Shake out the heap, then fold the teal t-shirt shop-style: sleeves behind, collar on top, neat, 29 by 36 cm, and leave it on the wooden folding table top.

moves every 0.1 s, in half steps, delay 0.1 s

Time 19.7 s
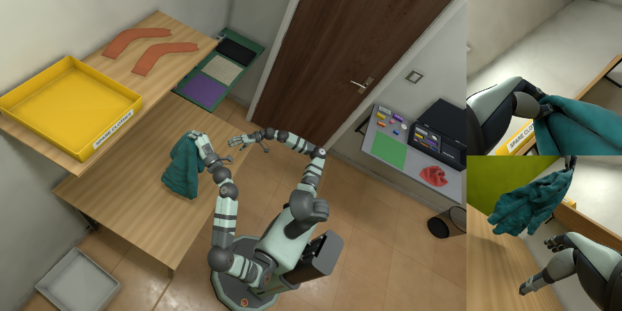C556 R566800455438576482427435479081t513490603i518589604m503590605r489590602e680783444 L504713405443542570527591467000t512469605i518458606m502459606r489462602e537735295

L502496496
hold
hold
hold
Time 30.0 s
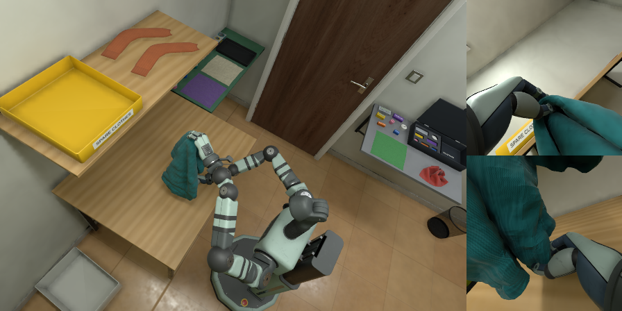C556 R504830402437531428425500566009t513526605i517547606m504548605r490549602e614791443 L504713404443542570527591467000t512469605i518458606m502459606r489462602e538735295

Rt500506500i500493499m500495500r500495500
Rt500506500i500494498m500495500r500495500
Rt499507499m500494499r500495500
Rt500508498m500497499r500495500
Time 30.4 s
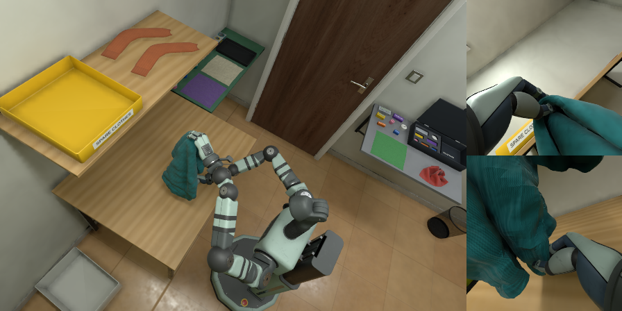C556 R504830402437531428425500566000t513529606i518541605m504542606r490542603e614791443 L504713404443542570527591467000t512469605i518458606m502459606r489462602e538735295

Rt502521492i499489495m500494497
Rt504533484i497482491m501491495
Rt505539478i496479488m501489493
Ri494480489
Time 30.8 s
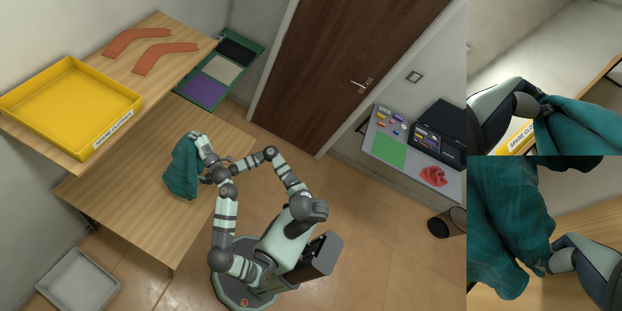C556 R504830402437531428425500566000t513531605i520540605m505541605r490539603e614791443 L504713404443542570527591467000t512469605i518458606m502459606r489462602e538735295

Rt505537479m499490494
hold
Ri496478488
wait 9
R504496502
R514492515503500500500 L500500494
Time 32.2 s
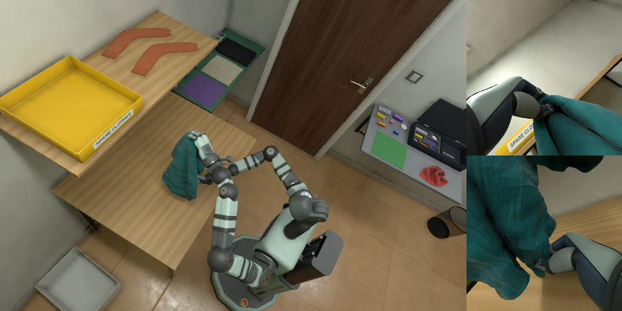C556 R504830402437531428425500566000t512532605i518541605m504541605r490539602e614791443 L504713404443542570527591467000t512469605i518458606m502459606r489462602e538735295

R527486532506500497500 L497502491
R542478551507500496500e550478522 L496506487499500499500
R551470567510500496500e563474524 L495508486497500497500
R558468574512500495500e573472523 L494510484
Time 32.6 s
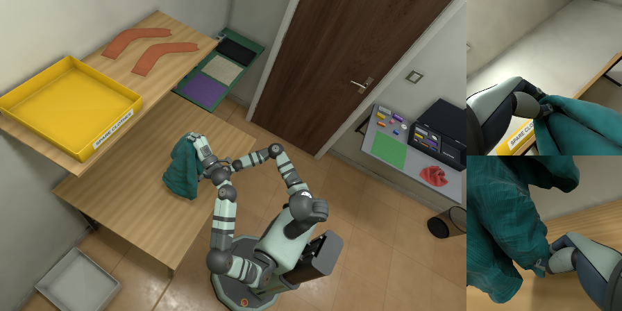C556 R510827410438535430425499566000t512532605i518541605m504541605r490539602e620788446 L503714403443543570527590467000t512469605i518458606m502459606r489462602e537736293

R558470574512500495500 L494510484497500500500
R555468574512500495500 L489510483496500498500
R554466573512500495500 L491508481
R553456568513500493500 L488510478497502497500
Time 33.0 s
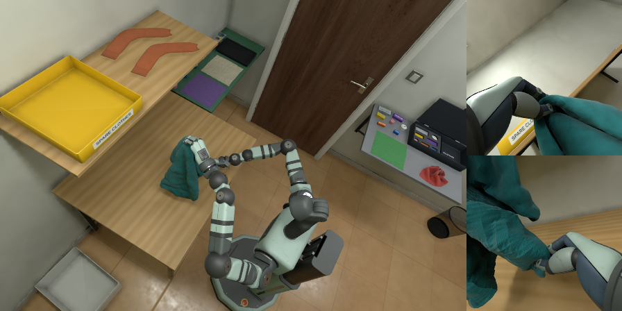C556 R522821427439543434425496566000t512532605i518541605m504541605r490539602e636782450 L501717400444546569529589464000t512469605i518458606m502459606r489462602e536737290

R549446561514502495500 L488510476496502496500
R545434554517502498500 L484512471496500496500
R542426548520504498500 L483510467496500496500
R539422545521504497500 L483512467494500497500
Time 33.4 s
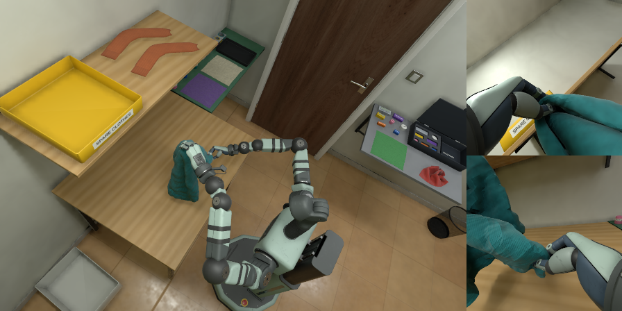C556 R532809440439552440426491567000t512532605i518541605m504541605r490539602e649776450 L498720395445549568531587462000t512469605i518458606m502459606r489462602e534738286

R539418545520504498500 L481512465493500495500
R539420545520504498500 L481514465493500495500
R538420544520504498500 L481514468493500495500
R534418539520504498500e520478489 L481514468496500496500
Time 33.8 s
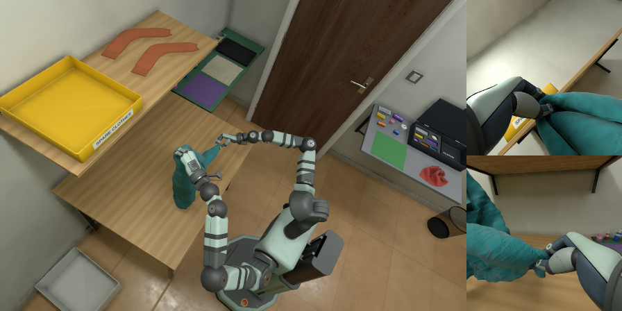C556 R541793450438561450428482567000t512532605i518541605m504541605r490539602e658769447 L494723388447554566533584458000t512469605i518458606m502459606r489462602e533740281

R530414535520504498500e512476489 L484512468496500496500
R524410526520504501500 L486512470493500495500
R516406515517504503500 L487510471492500494500
R510402507514506506500 L488512473492498494500
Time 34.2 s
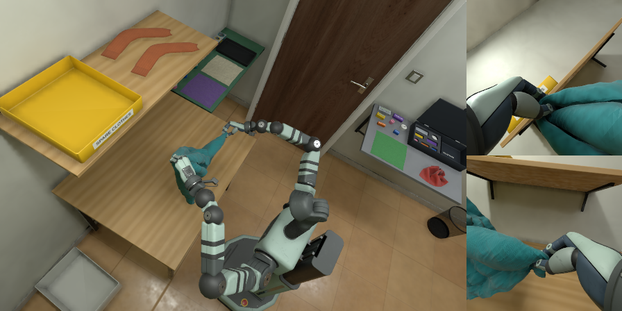C556 R546775458437567461430473566000t512532605i518541605m504541605r490539602e662764445 L490726382449559563536581454000t513469605i518458606m502459606r489462602e532743276

R506398503515506508500 L488514473492498494500
R504400499517504506500 L491514473490500493500
R504400499515504505500 L488512473490500493500
R503400500514506506500 L490512474492500494500
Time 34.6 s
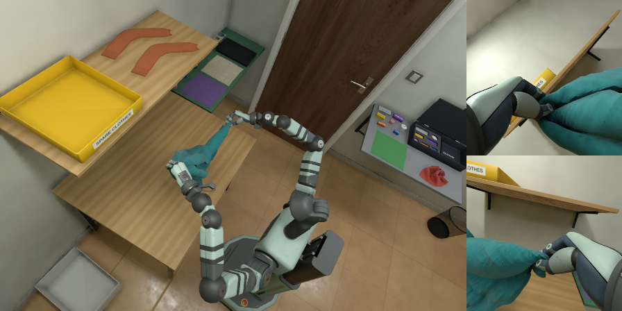C556 R547754459433568471434463565000t512532605i518541605m504541605r490539602e661756441 L488730377452565559541576449000t513469605i518458606m502459606r489462602e532743273

R504404502514506506500 L490512474492500494500
R503420500513504505500 L494510479495500494500
R504442499510502505500 L496506484496500496500
R503468500 L497504491
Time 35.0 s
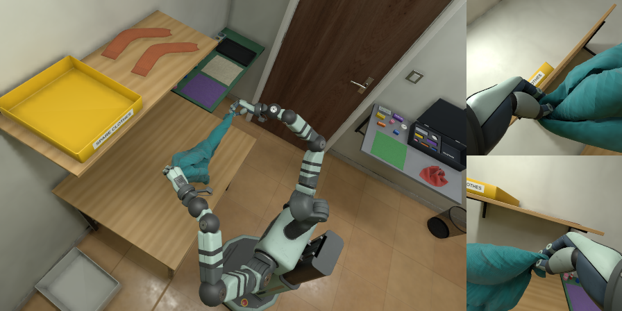C556 R548735459429568479438454563000t512532605i518541605m504541605r490539602e657747435 L486732372455570556544572446000t513469605i518458606m502459606r489462602e533744271

R504488502
R503498500
hold
hold
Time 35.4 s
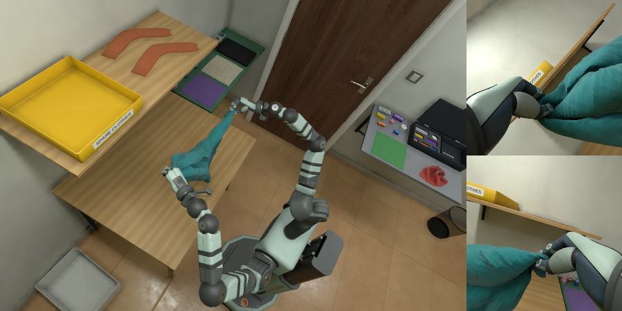C556 R548733460429567480438453563000t512532605i518541605m504541605r490539602e657745434 L485733372456571555544571445000t513469605i518458606m502459606r489462602e533744270

hold
L503498497
L504498499
hold
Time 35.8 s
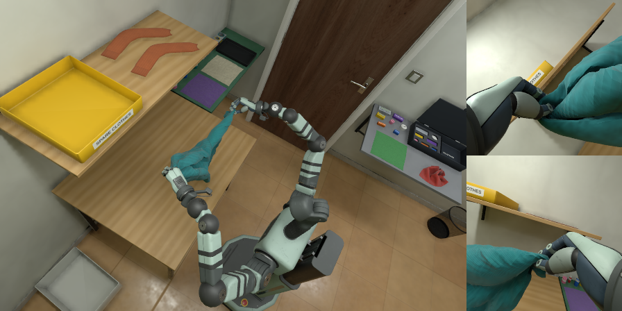C556 R548733460429567480438453563000t512532605i518541605m504541605r490539602e657745434 L485733372456571555544571445000t513469605i518458606m502459606r489462602e533744270

hold
hold
hold
hold
hold
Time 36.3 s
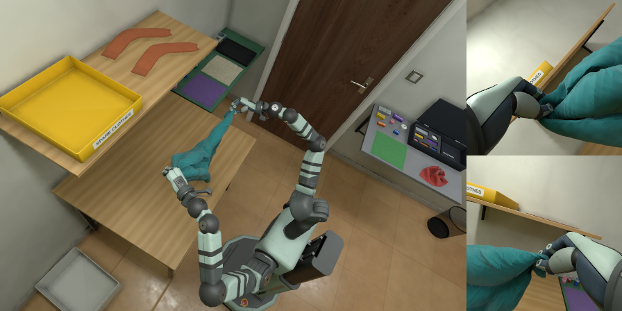C556 R548733460429567480438453563000t512532605i518541605m504541605r490539602e657745434 L485733372456571555544571445000t513469605i518458606m502459606r489462602e533744270

hold
hold
hold
R503496497
R503490497e494494503 L503490497e493496504
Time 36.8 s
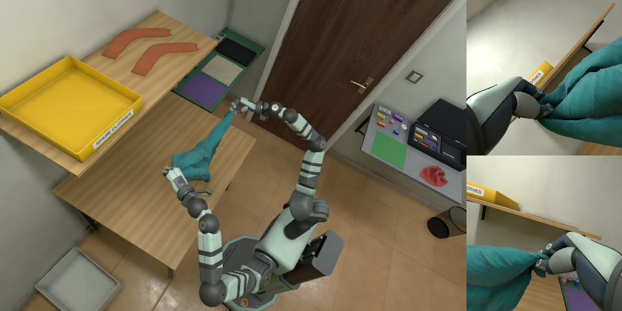C556 R548733460429567480438453563000t512532605i518541605m504541605r490539602e657745434 L485733372456571555544571445000t513469605i518458606m502459606r489462602e533744270

R501480499e494484503 L503478497e493486504
R501468499e496470504 L500468497e497472503
R503458497e496460501 L502460496e499460501
R503448497e494454500 L503448497e501454504
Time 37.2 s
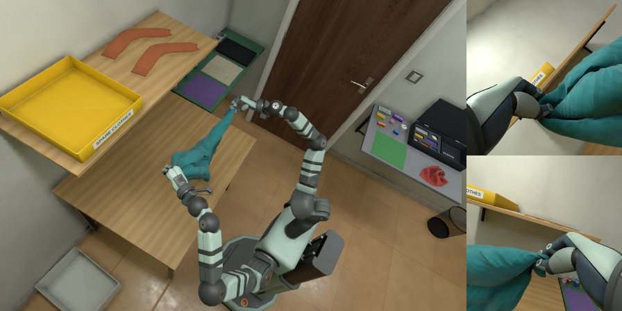C556 R548729460429567480438453563000t512532605i518541605m504541605r490539602e656742435 L485729372456571555544571445000t513469605i518458606m502459606r489462602e532741271

R504444499e492452497 L503444497e503452506
R503450497e494454497 L503450497e501456504
R501456499e497458500 L503456497e500458503
R501458499e497458500 L501456499e499458501
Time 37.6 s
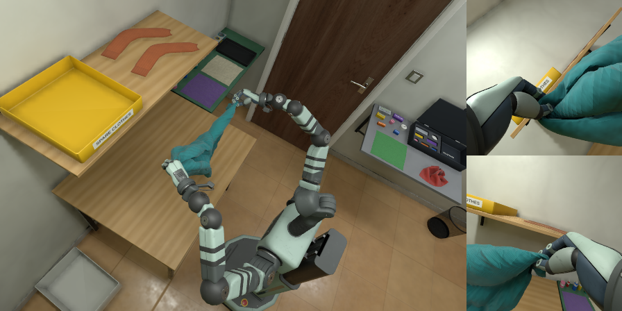C556 R548718460429567480438453563000t512532605i518541605m504541605r490539602e656732434 L485718372456570555544571445000t513469605i518458606m502459606r489462602e532731271

R501458499e497458500 L501456499e500458503
R503458497e499460501 L503460497e499460501
R503456497e496460501 L503458497e499460501
R503456497e496458501 L503456497e500458503
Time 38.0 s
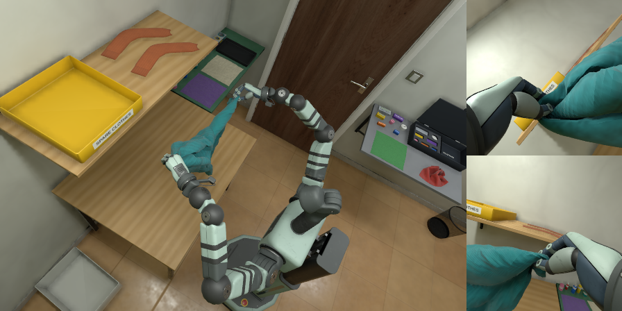C556 R548709460429567480438453563000t512532605i518541605m504541605r490539602e656723434 L485709372456571555544571445000t513469605i518458606m502459606r489462602e533722271

R503454497e497456500 L503454497e500456503
R504456499e497456500 L503454497e499458501
R504456499e497458500 L502456496e497458503
R503458497e496460501 L500458497e497460503
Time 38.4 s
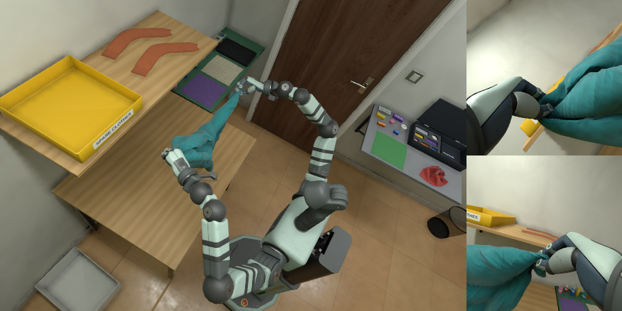C556 R548700460429567480438453563000t512532605i518541605m504541605r490539602e656714434 L486700372456571555544571445000t513469605i518458606m502459606r489462602e533713271

R501456499e496458501 L501458499e499458501
R501458499e496458501 L503458497e499458501
R503458497e497458500 L503458497e499458501
R503458497e497460500 L503458497e499460501
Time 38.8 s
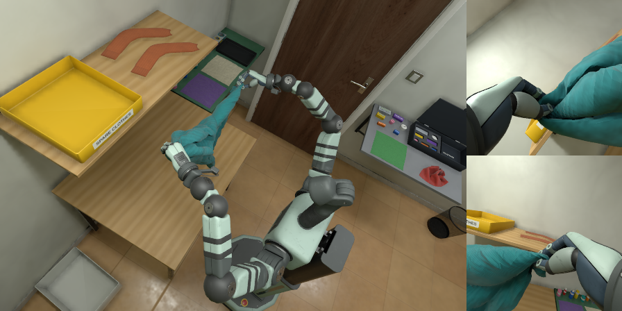C556 R548691460429567480438453563000t512532605i518541605m504541605r490539602e656705434 L485691372456571555544571445000t513469605i518458606m502459606r489462602e532704271

R503460497e497460503 L503460497e499460501
R503470497e500466506 L503468497e496464498
R503482497e501478504 L502482496e496478498
hold
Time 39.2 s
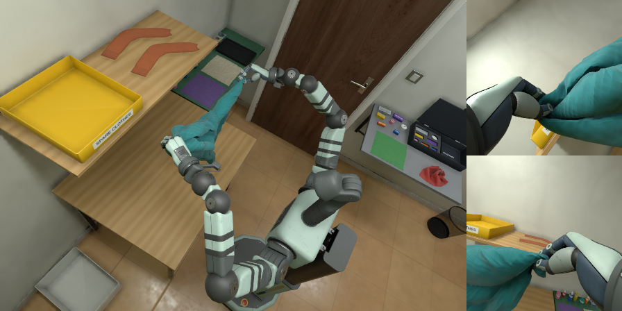C556 R548684460429567480438453563000t512532605i518541605m504541605r490539602e656697435 L485684372456570555544571445000t513469605i518458606m502459606r489462602e532696271

hold
L501496499
hold
hold
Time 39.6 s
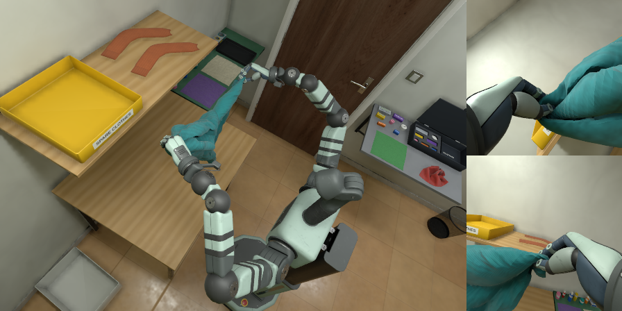C556 R548683460429567480438453563000t512532605i518541605m504541605r490539602e657696435 L485683372456571555544571445000t513469605i518458606m502459606r489462602e532695271

R504496499
hold
hold
hold
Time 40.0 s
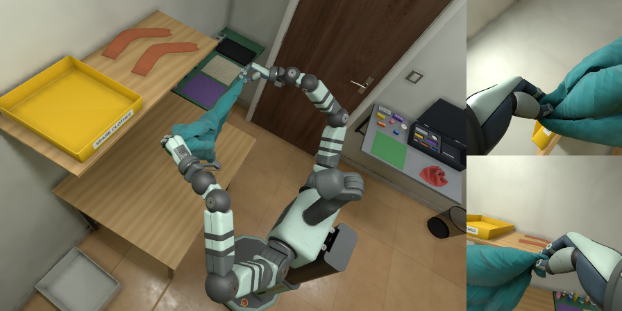C556 R548683460429567480438453563000t512532605i518541605m504541605r490539602e657696435 L485683372456571555544571445000t513469605i518458606m502459606r489462602e532695271

hold
hold
hold
hold
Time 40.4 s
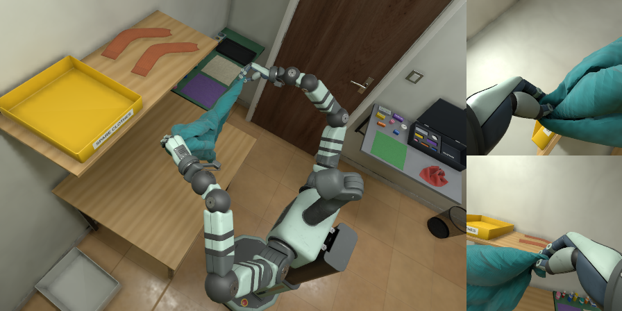C556 R548683460429567480438453563000t512532605i518541605m504541605r490539602e657696435 L485683372456571555544571445000t513469605i518458606m502459606r489462602e532695271

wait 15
Lr500499500
Lt503474488i498513494m502503497r499492502
Lt501500498i500489501m501485500r497478503
Lt500522500i500476501m500472500r500469501
Lt500527500i500472499m500475500r499472499
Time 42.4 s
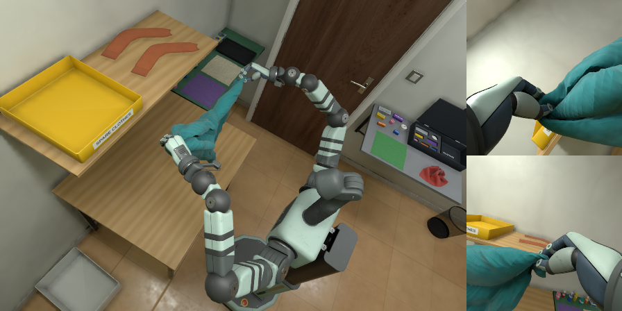C556 R548683460429567480438453563000t512532605i518541605m504541605r490539602e657696435 L485683372456571555544571445000t513468605i517455606m503455606r488454604e532695271

Lt499528499m500485499r502485498
Lt499517498m501492499r501494498
L503500497t500504499
Lt500498500m500497500
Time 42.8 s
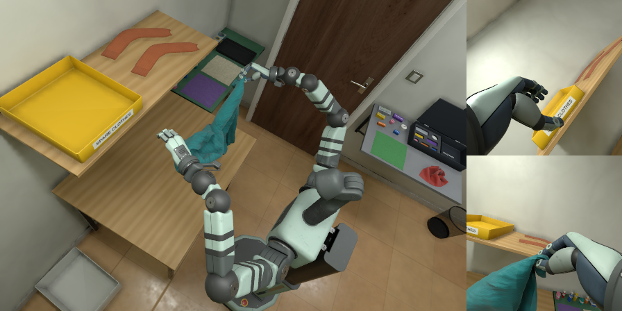C556 R548683460429567480438453563000t512532605i518541605m504541605r490539602e656696435 L485683372456571555544571445054t513496604i517428605m503431605r489429603e532695271

Lt500495501i501500500
Li500501500
Lt500498500
hold
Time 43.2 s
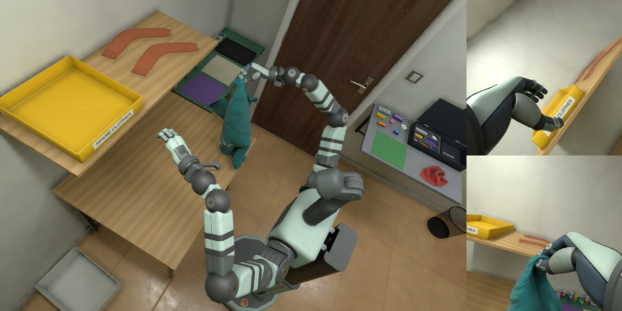C556 R548683460429567480438453563000t512532605i518541605m504541605r490539602e657696435 L485683372456571555544571445054t512494605i518428605m503428605r489428602e532695270

Lt500501500i500499500m500499500r501499500
R499486493 L501500486t500504500i500496500m500495500r501495500
R495468486 L500504470t500502500i500499500m500498500r500499500
R488446476 L498512450t500503500i500497500m500497500r500497500
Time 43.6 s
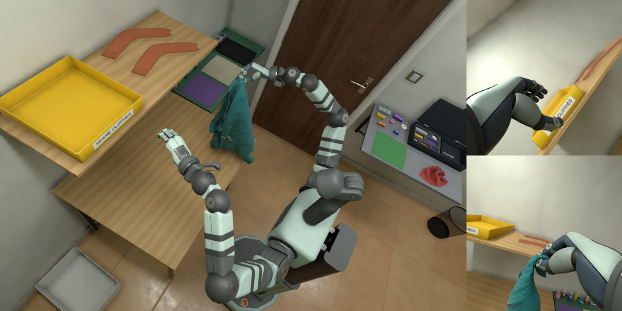C556 R548682460429567480438453563000t512532605i518541605m504541605r490539602e656695434 L485683371456571555544571445055t512494605i517427605m503427605r490427602e532695270

R483430467500502503500 L498520433502500496500m500500499r499500500
R482424463501506507500 L498528431503502486500t500504500i500496500m500497500r500496500
R483428464501510513500 L502536441504504475500t500504500i500496500m500498500r500498500
R486436467499514517500 L506542454503504468500m500496500r500496500
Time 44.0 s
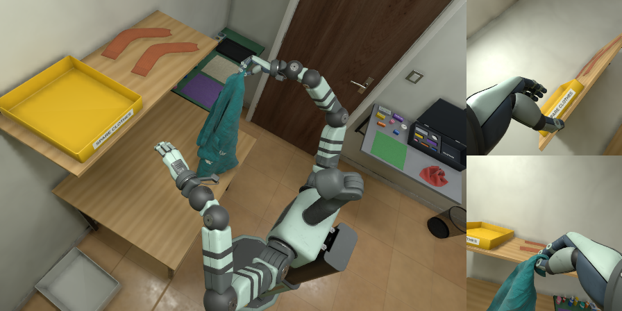C556 R544669454427566482440452564000t512532605i518541605m504541605r490539602e650688428 L485687360459572556547570446061t512497605i517424605m503425605r489424602e532701260

R487442471498514518500 L508542462504504466500t500503500i500497500m500499500r500498500
R487442471498512518500 L508544465504504466500t500503500i500497500m500496500r500496500
R486440470498512518500 L510546464504504466500t500504500i500496500m500499500
R486442467498514518500 L508548465504504466500m500496500r500496500
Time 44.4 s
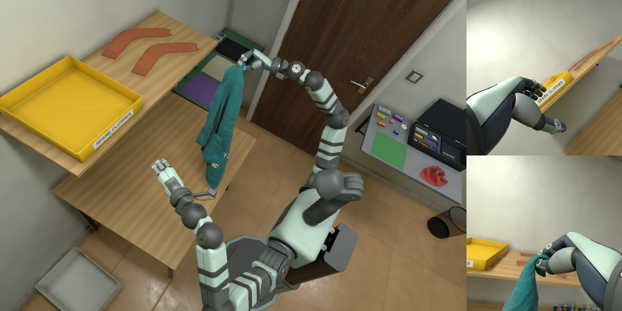C556 R540656448418556488453446569000t512532605i518541605m504541605r490539602e647683423 L486697351479577560561558446069t512502605i517420605m503421605r489420602e532707253

R487444466498516518500 L508548468504506466500t500505500i500496500m500493500r500494500
R488448467499516517500 L508552476505508468500t500506499i500495499m500490500r500494500
R488452470497518514500 L509554486508510468500i500495499r500494500
R487454474495520513500 L510558493508512468500
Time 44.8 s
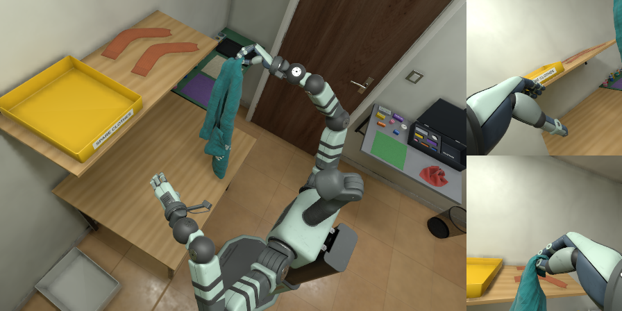C556 R537644441411545497468441574000t512532605i518541605m504541605r490539602e643679416 L488707345500578563571544445081t512508604i518414605m503414605r489414602e532715248

R487454474494522511500 L510558496510514469500
R488454473494522511500 L509560497508514471500
R490454471495520513500 L509560497508512471500
R490456474497520511500 L510560496510512469500
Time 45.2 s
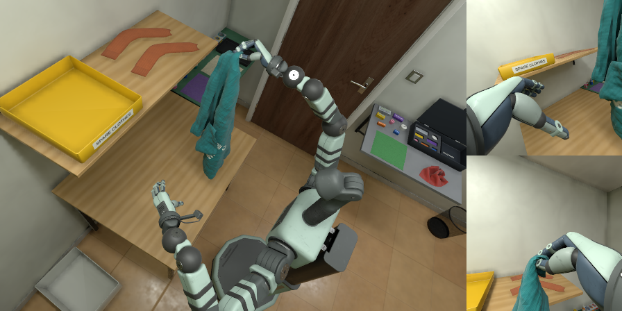C556 R533634436408538509484443580000t512532605i518541605m504540605r490539602e634674404 L491720344524571566574531441081t512510603i518411604m503410605r489410602e531723244

R490456477495522510500 L511560498510514469500
R486468485493520510500e403520416 L510552499508512473500
R491474487495514510500e415528432 L507540499505508479500
R500478489498508507500e444524457 L507526502503506486500
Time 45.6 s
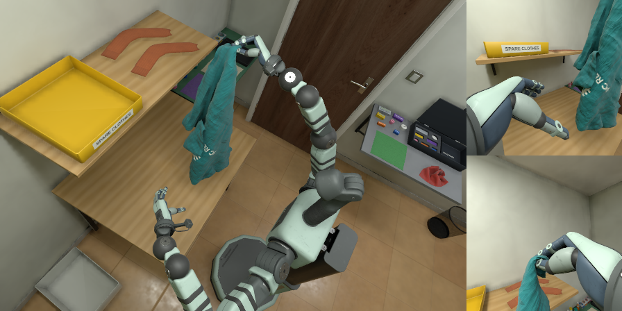C556 R529626431407532521500445584000t512532605i518541605m504540605r490539602e618675388 L493732343544559568574518436081t512510603i518411604m503410605r489410602e531730242

R509484492501504504500
R514496501
hold
hold
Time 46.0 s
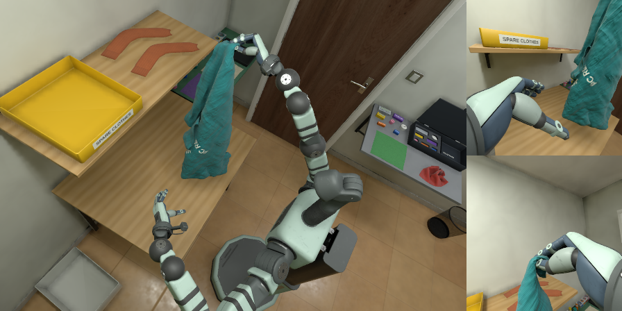C556 R528623429407529524505445584000t512532605i518541605m504540605r490539602e611678383 L493736343550555567574515434081t512510603i518411604m503410605r489410602e531732242

hold
hold
hold
R507502502 L503500503
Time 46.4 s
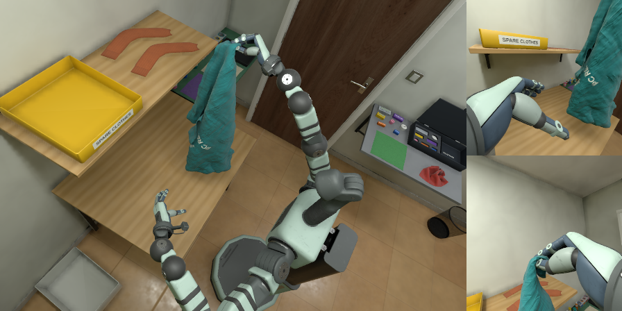C556 R529623429407529524505445584000t512532605i518541605m504540605r490539602e611678383 L493736343549555567574515434081t512510603i518411604m503410605r489410602e531732242

hold
L504498502
hold
hold
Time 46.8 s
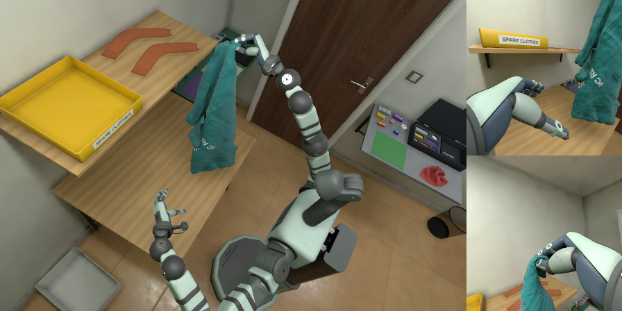C556 R529623429407529524505446584000t512532605i518541605m504540605r490539602e612677383 L493736344549555567574515434081t512510603i518411604m503410605r489410602e531732242

R503500497
hold
hold
hold
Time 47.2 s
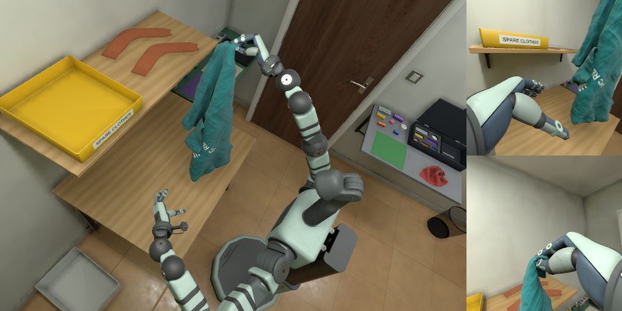C556 R529623429407529524505445584000t512532605i518541605m504540605r490539602e612677383 L493736343549555567574515434081t512510603i518411604m503410605r489410602e531732242

hold
hold
hold
hold
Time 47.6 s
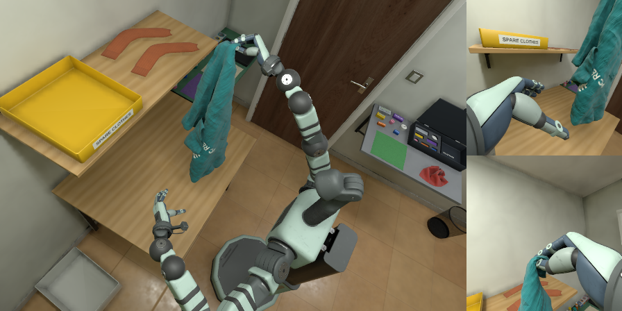C556 R529623429407529524505445584000t512532605i518541605m504540605r490539602e612677383 L493736344549555567574515434081t512510603i518411604m503410605r489410602e531732242

hold
hold
hold
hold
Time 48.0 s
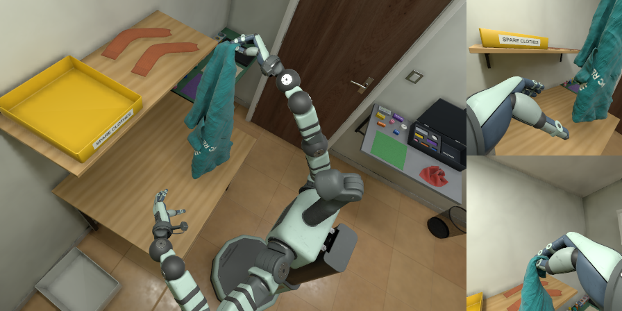C556 R529623429407529524505445584000t512532605i518541605m504540605r490539602e612677383 L493736343549555567574515434081t512510603i518411604m503410605r489410602e531732242

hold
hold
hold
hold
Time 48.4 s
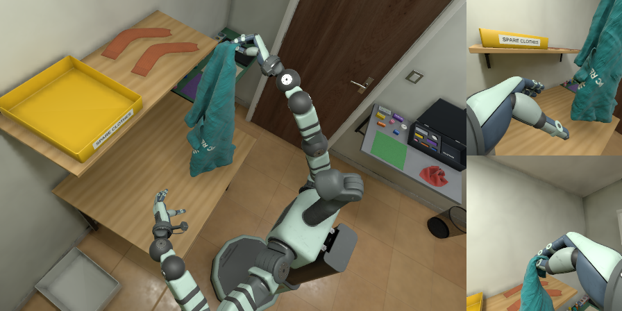C556 R529623429407529524505445584000t512532605i518541605m504540605r490539602e612677383 L493736343549555567574515434081t512510603i518411604m503410605r489410602e531732242

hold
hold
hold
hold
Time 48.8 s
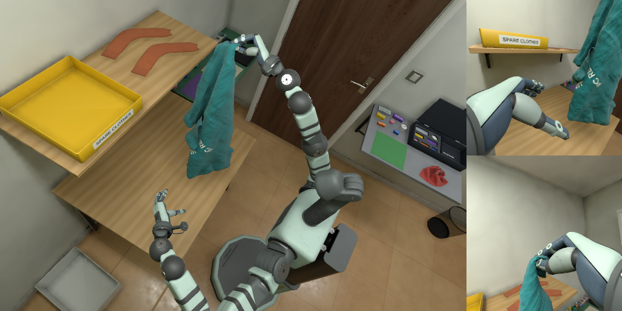C556 R529623429407529524505445584000t512532605i518541605m504540605r490539602e612677383 L493736343549555567574515434081t512510603i518411604m503410605r489410602e531732242

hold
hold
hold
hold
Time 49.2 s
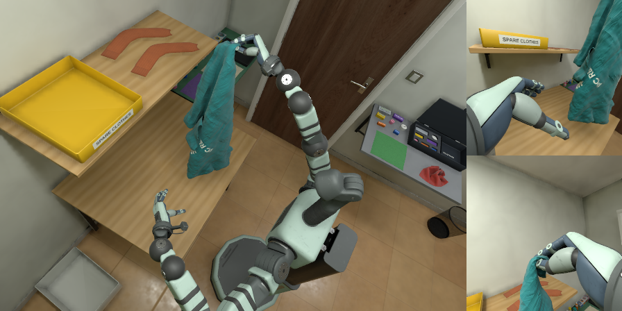C556 R529623429407529524505445584000t512532605i518541605m504540605r490539602e612677383 L493736343549555567574515434081t512510603i518411604m503410605r489410602e531732242

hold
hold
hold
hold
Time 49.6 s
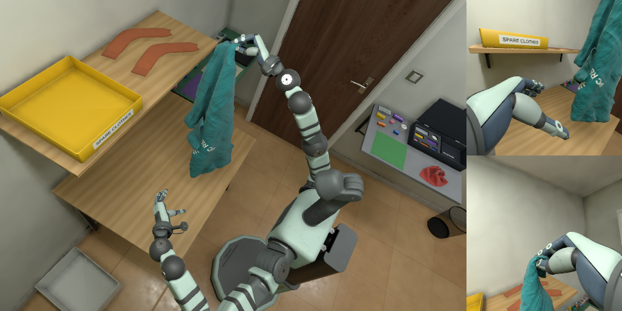C556 R529623429407529524505445584000t512532605i518541605m504540605r490539602e612677383 L493736343549555567574515434081t512510603i518411604m503410605r489410602e531732242

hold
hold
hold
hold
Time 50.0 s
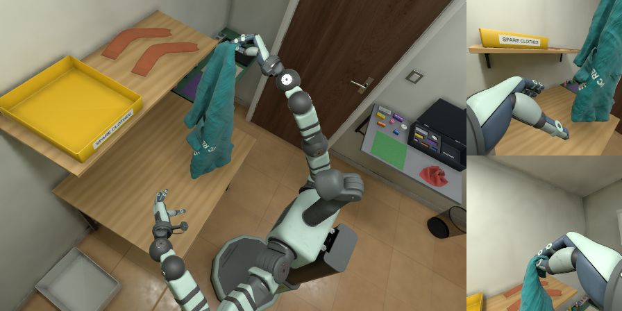C556 R529623429407529524505445584000t512532605i518541605m504540605r490539602e612677383 L493736343549555567574515434081t512510603i518411604m503410605r489410602e531732242

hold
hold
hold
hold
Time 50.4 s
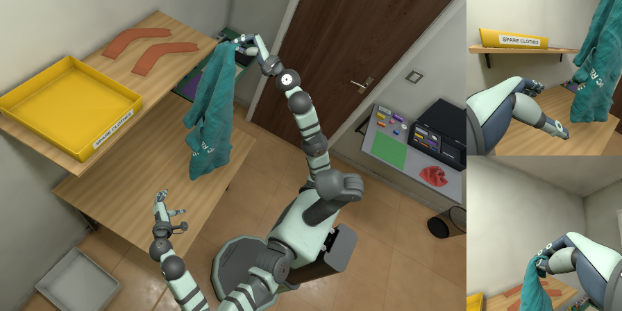C556 R529623429407529524505445584000t512532605i518541605m504540605r490539602e612677383 L493736343549555567574515434081t512510603i518411604m503410605r489410602e531732242

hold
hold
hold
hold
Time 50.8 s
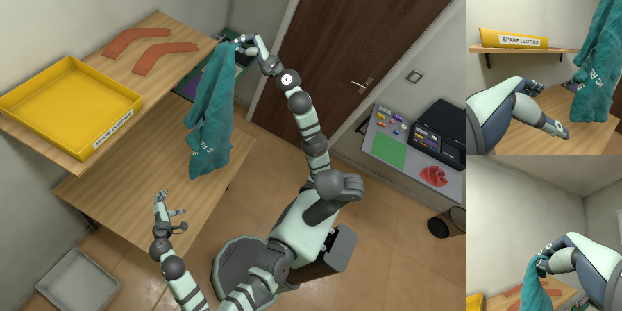C556 R529623429407529524505445584000t512532605i518541605m504540605r490539602e612677383 L493736343549555567574515434081t512510603i518411604m503410605r489410602e531732242

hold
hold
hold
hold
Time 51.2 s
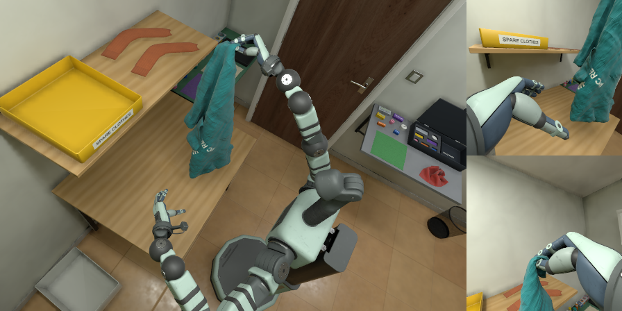C556 R529623429407529524505445584000t512532605i518541605m504540605r490539602e612677383 L493736343549555567574515434081t512510603i518411604m503410605r489410602e531732242

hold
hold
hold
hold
R505506506499496499500
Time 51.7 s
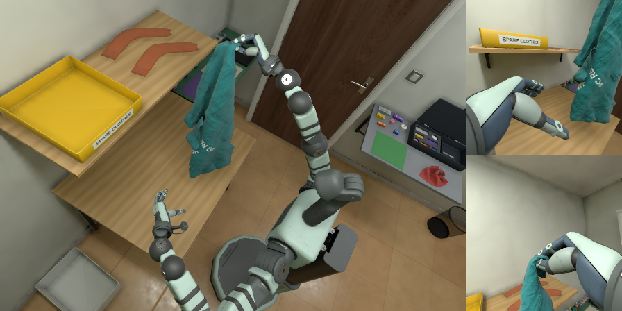C556 R529623429407529524505445584000t512532605i518541605m504540605r490539602e612677383 L493736343549555567574515434081t512510603i518411604m503410605r489410602e531732242

R506508503499490499500
R508510500499482501500
R513510499500478503500
R513512499500476503500
